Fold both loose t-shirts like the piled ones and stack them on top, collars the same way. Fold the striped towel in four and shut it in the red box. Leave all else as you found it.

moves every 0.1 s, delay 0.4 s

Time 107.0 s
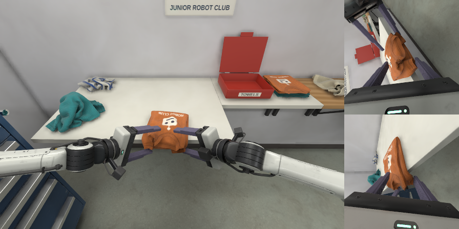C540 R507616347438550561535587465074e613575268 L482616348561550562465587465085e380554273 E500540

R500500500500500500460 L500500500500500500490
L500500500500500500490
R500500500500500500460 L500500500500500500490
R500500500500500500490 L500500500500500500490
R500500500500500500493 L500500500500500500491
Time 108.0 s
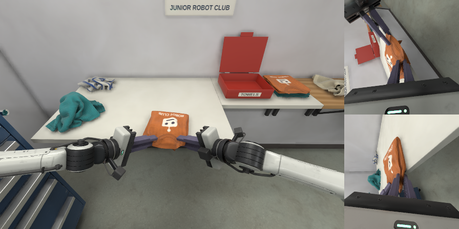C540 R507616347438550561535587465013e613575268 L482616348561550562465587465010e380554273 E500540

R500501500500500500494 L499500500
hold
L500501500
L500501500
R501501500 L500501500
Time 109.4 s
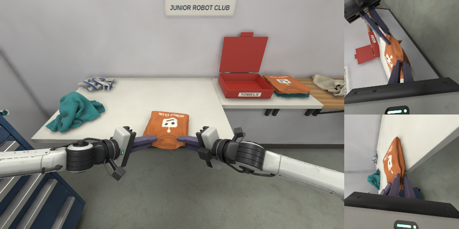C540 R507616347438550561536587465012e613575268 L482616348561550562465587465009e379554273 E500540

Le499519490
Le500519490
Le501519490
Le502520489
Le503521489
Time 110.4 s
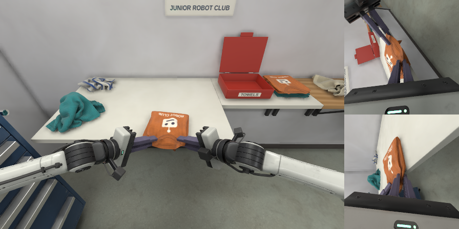C540 R507616347438550561536587465012e613575268 L482616348561550562465587464009e380574263 E500540

R500477507494500500500 L500477506494500500500
R500476507494500500500 L500476506494500500500
R500475508494500500500 L500475506495500500500
R500475508494500500500 L500475507495500500500
R500475508495500500500 L499475508494500500500
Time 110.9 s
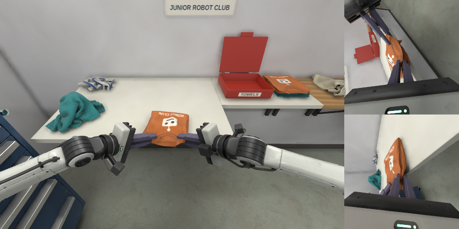C540 R507612348438552559535585462011e613571270 L482612349561552560465586462009e381577262 E500540

R501475508495500500500e498478510 L499475508494500500500
R501474508494500500500e497479510 L499474508494500500500
R500474508494500500500 L499474508494500500500
R500475508494500500500 L499475508495500500500
R501475507495500500500 L499475508495499500500
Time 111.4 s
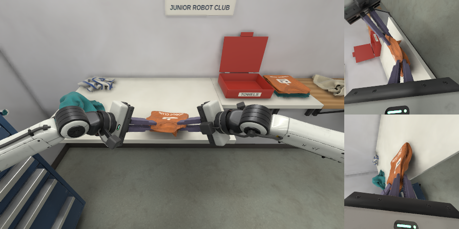C540 R507599353438558553536581453011e612561277 L482599352561558554465581452009e382569270 E500540

R501473504495500500500 L499473505495499500500
R501471502496501500500 L499471501496500500500
R500470500496501500500 L499470500496500500500
R501470500496500499500 L499470500496500500500
R501470501497500499500 L500470500496500500500
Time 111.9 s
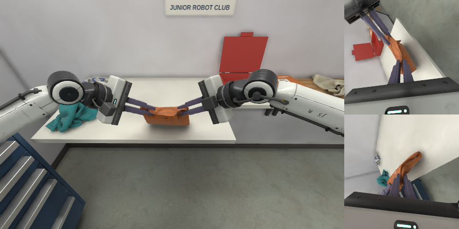C540 R507584357438564546536575445011e609551282 L481585357561564547465575444009e386562277 E500540

R501471499497500500500 L500471499497500500500
R501473491497500500500 L499473492498499501500
R501476483 L499476482
R501477478 L500477478500500500500
R501478477 L500478477
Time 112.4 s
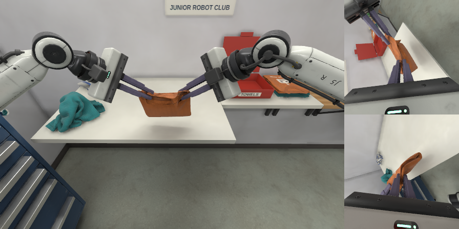C540 R507566357439567541536570439011e606542286 L481566357561567542465570438009e390552284 E500540

R500478478500500500500 L500478477
R500479479 L500479479
R500486486 L500486487
hold
L500501500
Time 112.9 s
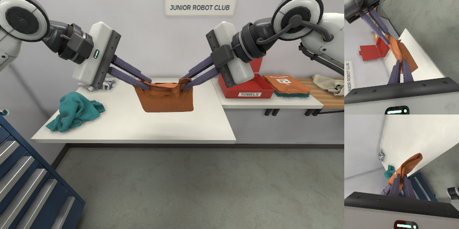C540 R507553347439568540536569437011e608536284 L481553347561568541465570437009e387546283 E500540

hold
hold
hold
L499500500
hold
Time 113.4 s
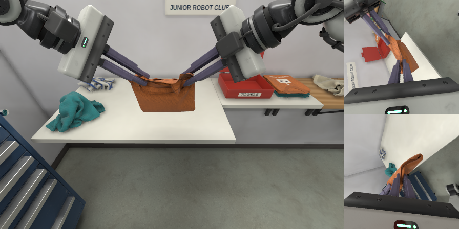C540 R507548342439568540536569437011e609534283 L481548342561568541465570437009e387545282 E500540

hold
hold
R501500500
hold
hold
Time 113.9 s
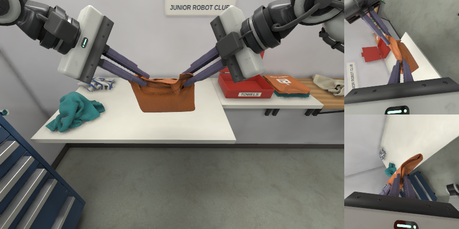C540 R507548342438568540536569438011e609534283 L481548342561568541465570437009e387545282 E500540

hold
hold
hold
hold
hold
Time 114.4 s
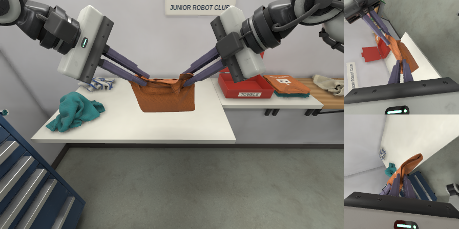C540 R507548342438568540536569438011e609534283 L481548342561568541465570437009e387545282 E500540

hold
B501500498
B503500493
B504500486
B506500479
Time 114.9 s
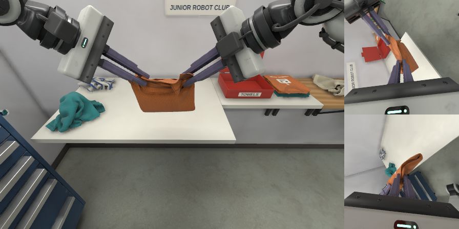C540 R507548342438568540536569438011e609534283 L481548342561568541465570437009e387545282 E500540

L501500500 B509500471
R501500500 B511500464
B513499458
B515499452
R502500500 B516499446
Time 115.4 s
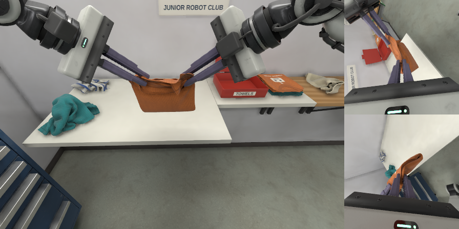C540 R507548342438568540536569438011e609534283 L481548342561568541465570437009e387545282 E500540

L500500500 B518499440
R501500500500501500500 B519499435
R501500500e502496498 B521499431
L500500500 B522499427
B523498424
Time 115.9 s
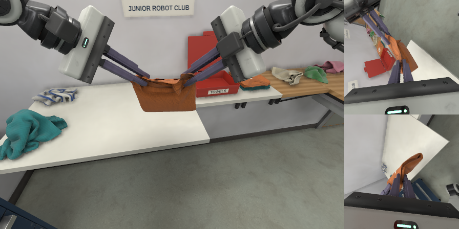C540 R508548342439568540536569438011e611534281 L482549342561568541465569437009e389545286 E500540

B523498422
B524498420
B524498419
B524498418
B524498418
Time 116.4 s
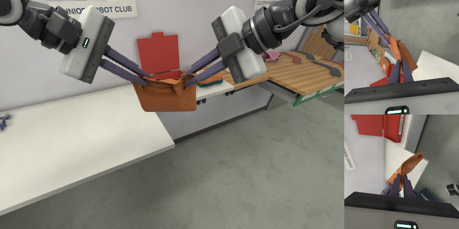C540 R508549342439568541535569437011e610533282 L482549342561568541465569437009e387545283 E500540

B524498419
B524499421
B523499423
B522498426
B521498429
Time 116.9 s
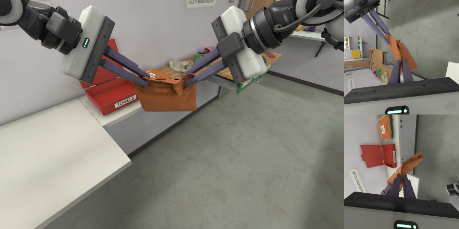C540 R508549342439568541535569437011e612533280 L482549342561568541465569437009e389545287 E500540

B520499433
B519499438
B518499443
B516499448
B513500454
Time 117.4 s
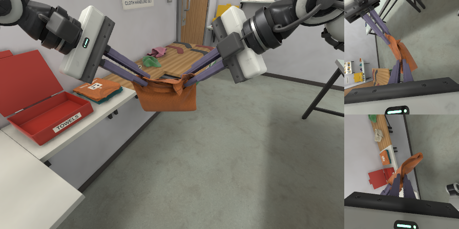C540 R508549342439568540535569437011e610533282 L482549342561568541465569437009e387545283 E500540

B511500461
R499499500 L498499499 B510500468
B508500475
B505500482
B503500489
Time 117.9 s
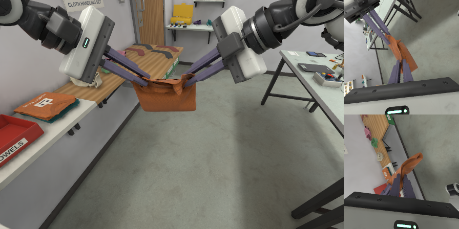C540 R508549342439568540535569437011e611533281 L482549342561568541465569437009e388545285 E500540

R499500499500500500500 L499500499 B502500495
B506500499
B514500501
B524500501
B533500500
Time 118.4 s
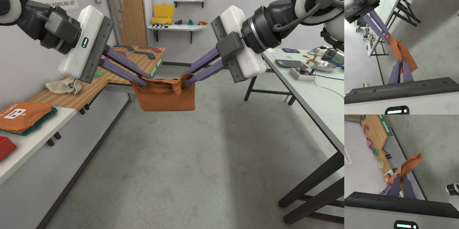C540 R508548342439568540535569437010e609533283 L481548342561568541465569437009e387545283 E500540

B541500500
B548500500
B554500500
B559500500
B564500500
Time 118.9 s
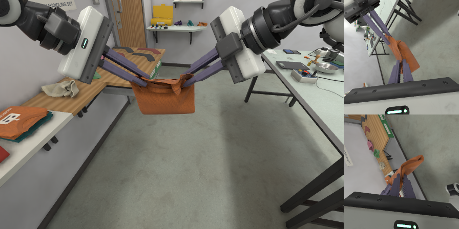C540 R507549342439568540536569437010e609533283 L481549342561568541465570437009e387545282 E500540

B566500500
B567500500
B567500501
B566500501
B564500500
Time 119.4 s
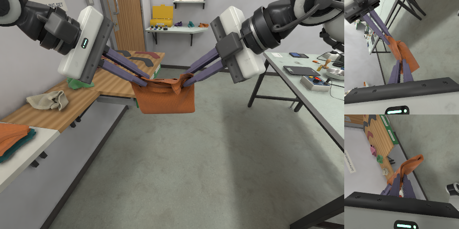C540 R507549342439568540536569437010e609533283 L481549342561568541465570437009e387545282 E500540

B560500500
B554500500
B548500500
B541500500
B534500500
